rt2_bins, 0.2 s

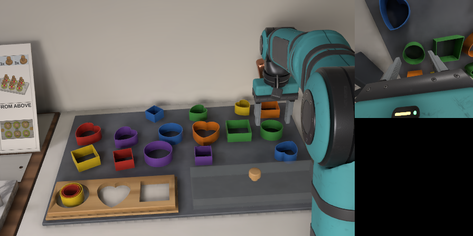R 736 -136 59, 0 1 -100, 10 99 0, 71. Camera -168 233 734, 82 -10 -57, -16 -99 -6

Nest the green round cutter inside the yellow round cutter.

0 128 128 118 128 128 128 91
